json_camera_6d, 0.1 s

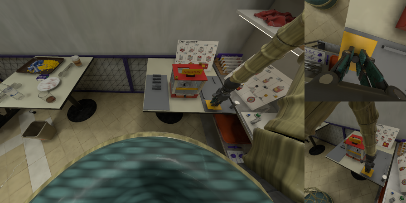R 521 15 852, 0 58 81, 5 -81 58, 18. Base. Camera 766, 0 -58 -81
{"arm": {"position": [0.521, 0.015, 0.852], "rotation": [-0.999, -0.038, 0.026, 0.046, -0.811, 0.584], "gripper": 0.018}, "base": [0.000, 0.000, 0.000]}

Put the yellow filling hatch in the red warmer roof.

{"arm": {"position": [0.519, -0.014, 0.811], "rotation": [-0.999, -0.038, 0.026, 0.046, -0.809, 0.586], "gripper": 0.000}, "base": [0.000, 0.000, 0.000]}
